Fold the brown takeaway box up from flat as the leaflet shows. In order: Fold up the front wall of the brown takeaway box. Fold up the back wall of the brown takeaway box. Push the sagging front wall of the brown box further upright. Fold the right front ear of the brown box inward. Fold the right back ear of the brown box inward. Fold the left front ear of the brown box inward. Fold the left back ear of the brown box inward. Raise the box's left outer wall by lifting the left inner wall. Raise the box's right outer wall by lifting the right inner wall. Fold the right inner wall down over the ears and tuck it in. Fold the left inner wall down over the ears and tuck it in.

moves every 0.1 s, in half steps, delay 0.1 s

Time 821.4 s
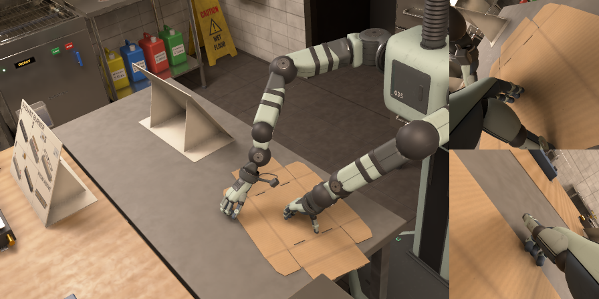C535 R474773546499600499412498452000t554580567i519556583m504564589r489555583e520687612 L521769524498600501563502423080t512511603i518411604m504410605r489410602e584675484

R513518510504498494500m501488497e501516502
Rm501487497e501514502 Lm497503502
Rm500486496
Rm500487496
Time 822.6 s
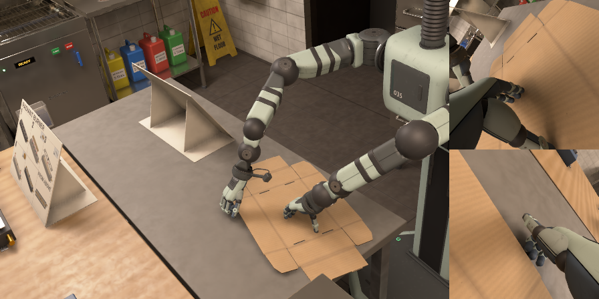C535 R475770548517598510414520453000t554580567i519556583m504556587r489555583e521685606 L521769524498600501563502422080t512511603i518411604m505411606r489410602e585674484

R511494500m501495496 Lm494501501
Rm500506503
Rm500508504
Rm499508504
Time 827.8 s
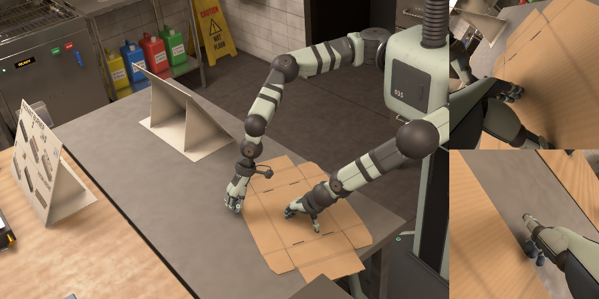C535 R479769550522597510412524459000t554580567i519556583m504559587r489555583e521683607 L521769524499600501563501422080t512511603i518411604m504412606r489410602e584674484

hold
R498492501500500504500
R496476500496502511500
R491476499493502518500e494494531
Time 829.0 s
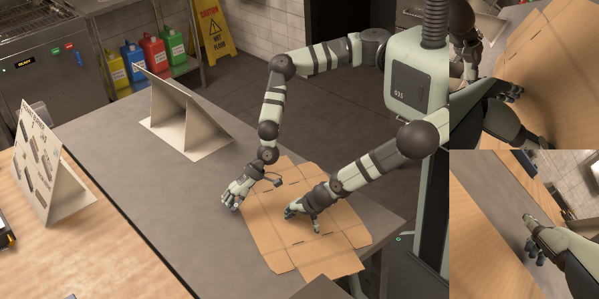C535 R473772550484599494408483464000t554580567i519556583m504559587r489555583e520688617 L521769524499600501563501422080t512511603i518411604m503410605r489410602e585675484

R501516502 Lm496499501
Lm497499501
R501514502
Rm500500503
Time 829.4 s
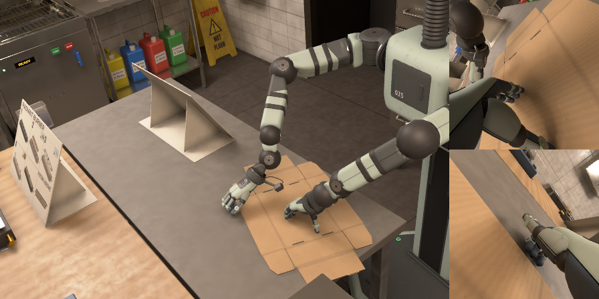C535 R473775549482598493408481465000t554580567i519556583m504559585r489555583e520690616 L521769524499600501563501423080t512511603i518411604m503410605r489410602e584675484

hold
R509512505
R518512507m500500504
R526514510
R529516511m500498503
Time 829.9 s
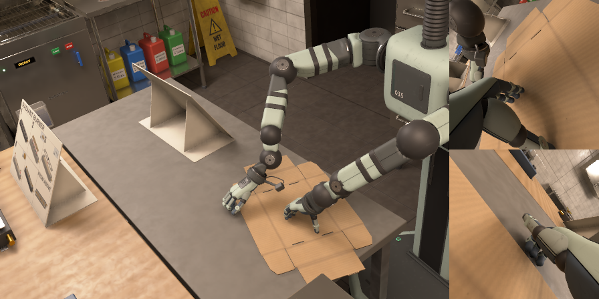C535 R474775550482598493409481465000t554580567i519556583m504560586r489555583e520689617 L521769524499600501563501423080t512511603i518411604m503410605r489410602e584675484

R526516510504498489500 Lm497500502
R517514508508498479500
R513514505509498476500m500494501
R511514506508500479500m500492501
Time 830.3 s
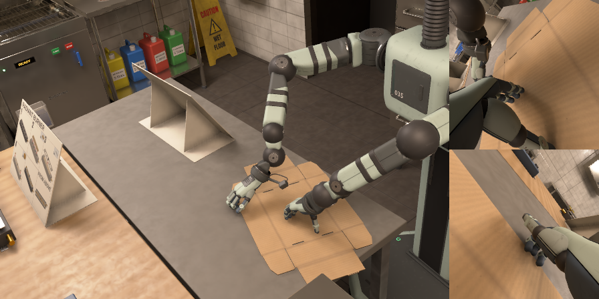C535 R478774551486599495408485464000t554580567i519557583m504564588r489555583e520688618 L521769524499600501563501423080t512511603i518411604m503410605r489410602e584675484

R511516506506500484500m500491500
Rm500490500
Rm500489499
Rm501488498
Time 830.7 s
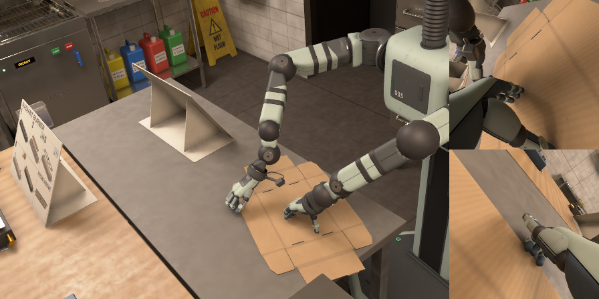C535 R478774551494600498407493464000t554580567i519557583m504564589r489555583e520687616 L521769524499600501563502423080t512511603i518411604m504410605r489410602e584675484

Rm501487498
R514516507505498491500m501487497
R516510506507498486500m500487496
R515504504507498482500m499486496
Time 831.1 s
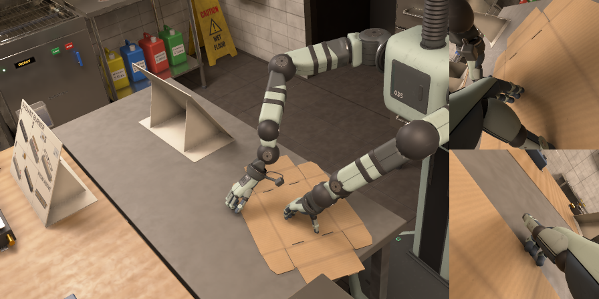C535 R478773551495600499407495464000t554580567i519557583m505563589r489555583e520687616 L521769524499600501563502423080t512511603i518411604m504411605r489410602e585675484

R514500503508500477500m499486495
R512498503509500476500m500487494
R512496502509500476500 Lm495499501
R512492502509498476500m501490494 Lm494498501
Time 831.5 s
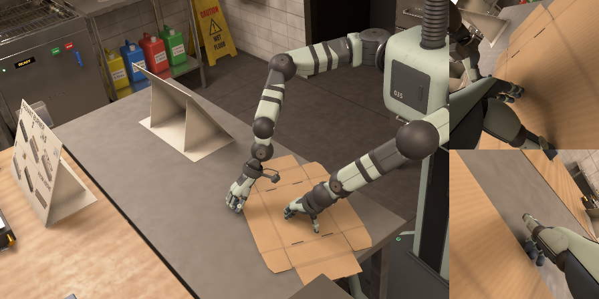C535 R479772552509600504407510464000t554580567i519557583m503558589r489555583e520685614 L521769524499600501563502422080t512511603i518411604m505411605r489410602e585674484

R513486501508498477500m501490493
R513484499505500482500m500492494
R512490497 Lm493498501
hold
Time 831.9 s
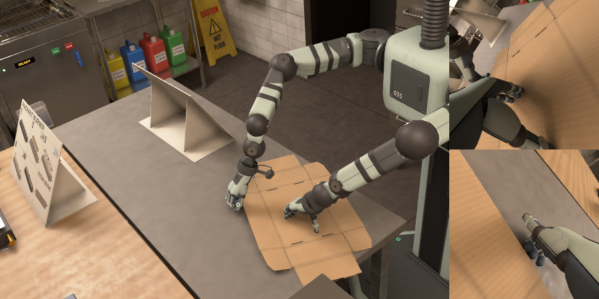C535 R479770552521597509409523465000t554580567i519557583m504556586r489555583e520683610 L521769524499600501563502422080t512511603i518411604m505411605r489410602e585674484

Rm500501500 Lm494499501
Rm500507504
Rm500508504
Rm500506503 Lm495501502
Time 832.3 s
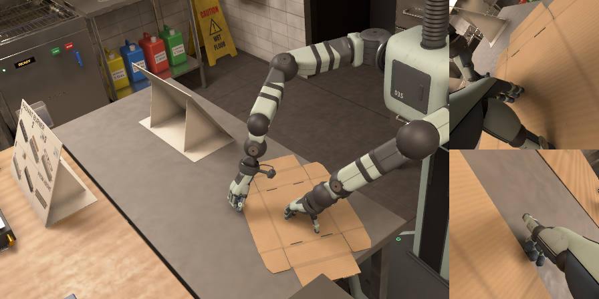C535 R481769552522597509409524465000t554580567i519557583m504556586r489555583e521683609 L521769524499600501563501422080t512511603i518411604m503408605r489410602e585675484

R499502503 Lm496501502
Lm496502502
hold
R498502501
Lm496503501
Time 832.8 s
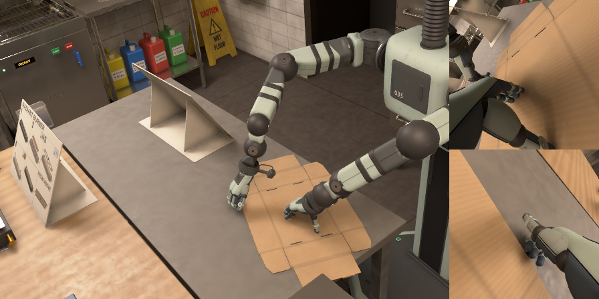C535 R481769552522597509409524465000t554580567i519557583m504559587r489555583e520683609 L521769524499600501563501422080t512511603i518411604m503409605r489410602e585675484

R498500505499498503500e499508509 Le490508513
R495496533496496511500 L507518497496506495500
R491492565493494518500 L512514497499516498500m497503502
R493490590489490524500 L514510503502524499500m498504502
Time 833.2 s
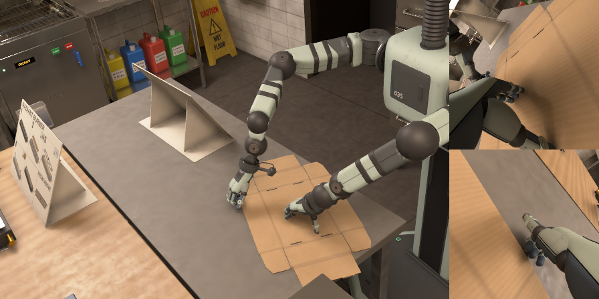C535 R480769557517598508409519463000t554580567i519557583m504559587r489555583e520683614 L521769524498600502560503420080t513511603i518411604m501408605r489410602e585675484

R500490600486488528500 L517506504504526500500t499499500m499504501
R510496604485484526500 L519504505508526503500m502504501
R519504601486478523500 L516502502509524505500
R521514585489478520500 L511502500t499498501m503499500
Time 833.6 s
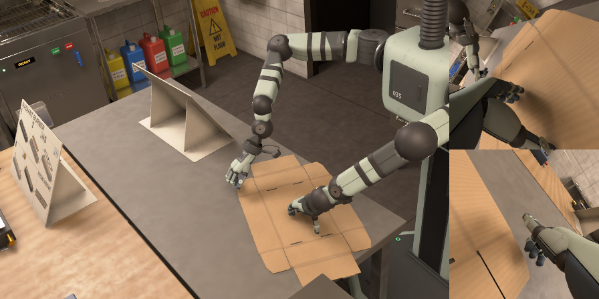C535 R479768577498600499412497453000t554580567i519557583m504559587r489555583e522681642 L523769525497600506545507411080t513512602i518411604m500412606r489410602e585675483

R518522566492482517500 L506504498503506501500m502498499
R511536536493490509500e522528541 Lt499498500m502498499
R504542509497494503500 Lt499497500
R495530483500494500500
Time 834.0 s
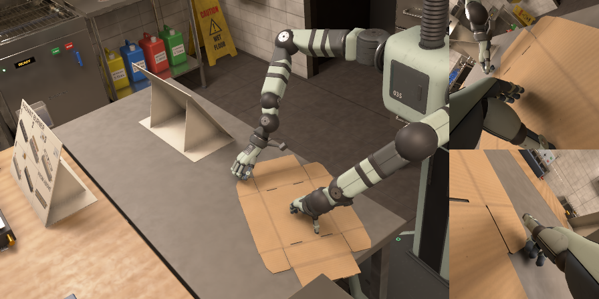C535 R481774589488599492419486444000t554580567i519557583m504558586r489555583e529686659 L524769525497600507541508409080t513511603i518411604m503411606r489410602e585676483

R486514467500492500500 Lt500496501
R478512464502488499500 Lt500496501
R469510463503484497500i499501500 Lt501495501
R467510464503482497500m501502503 Lt501493502
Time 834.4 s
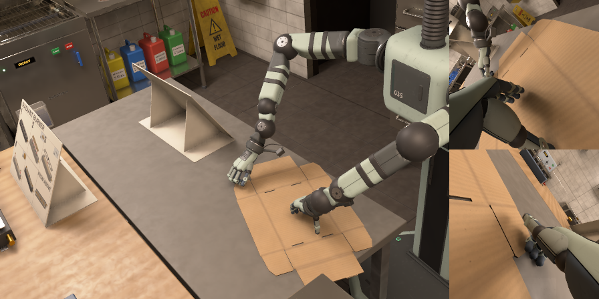C535 R477775583487599491422484439000t554580567i519556582m504557585r489555583e527687655 L524769525497600507541508409080t512511602i518411604m503410605r489410602e585676483

R467510464503482497500 Lt501492502
R469510463503482497500
R471510463503482497500m501503504 Lt501493502
R471510463501482497500 Lt501495501
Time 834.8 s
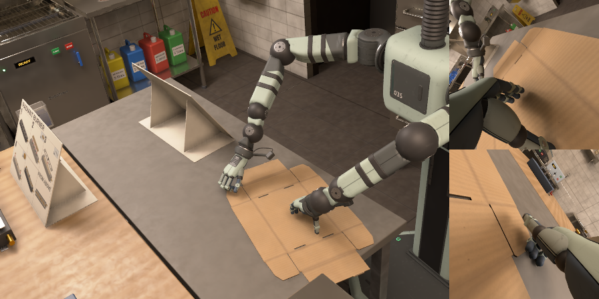C535 R468775575489599489431484429000t554580567i518557582m504557585r489555583e523687644 L524769525497600507541507409080t513510603i518411604m503410605r489410602e585676484

R473510464501484497500
R484510474503490497500i501500500m500504504 Lt500496500
R497510488
R503510497503498497500 Lt500497500
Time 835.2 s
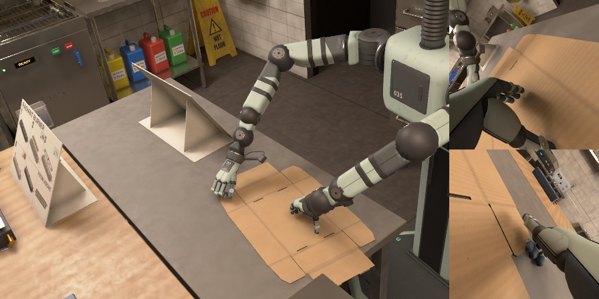C535 R464775570489599488437484424000t554580567i519557582m505557586r489555583e521689638 L524769525497600507541507409080t513509603i518411604m503410605r489410602e585676484

Rm500505504 Lt500496501
Rm500505505
hold
hold
hold
Rm500505505
hold
Rm500506505
hold
Rm499506505
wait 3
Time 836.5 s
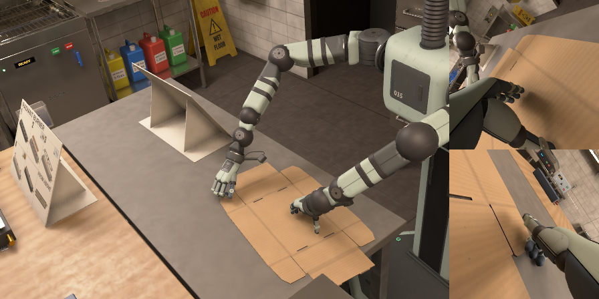C535 R464775570489599488437484424000t554580567i519557582m504559586r489555583e521689638 L524769525497600507541507409080t513509603i518411604m503410605r489410602e585676484

hold
Rm500506506
L503502503503498501500
Rm501506506 L504490509500490500500e507496491
R504512500e499512494 L505480515497482497500
L504482520494472496500t501501501
Rm500505505 L505496522491468495500t500503500
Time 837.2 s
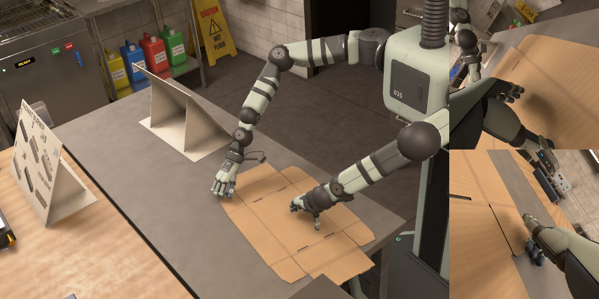C535 R464774570489599488437484424000t554580567i519557582m504559587r489555583e521689638 L524767527497600505547506412080t513506604i518411604m503410605r489410602e585674483

L505512515491474493500t500504500
R506504498 L503526503490486491500t500503499
R507480491503506497500m500503504 L504538494490494491500
R509462470501512497500 L507538491491498493500
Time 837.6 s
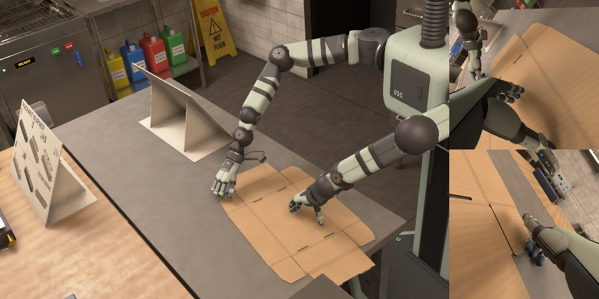C535 R464774570489599488437484424000t554580567i519557582m504560588r489555583e522689639 L525768530502600498562498421080t513510603i518411604m503410605r489410602e584672485

R504462433500518500500m500498498 L512538488
R499504503500498500500m500496496 L499500498500500500500t500498501i500502501m498502503r500502500
Rm500496496 Li500503501m498504504
Lm498506503
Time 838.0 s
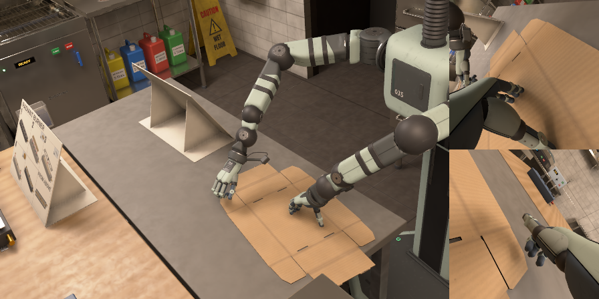C535 R466769564489599489433485427000t554580567i519557582m504561589r489555583e521686636 L525769529500600498563499422080t513510603i518410604m504408604r489410602e584672485

Lm499502501
hold
R503498497 Lm501498500
R503494472500506500500 L506510498
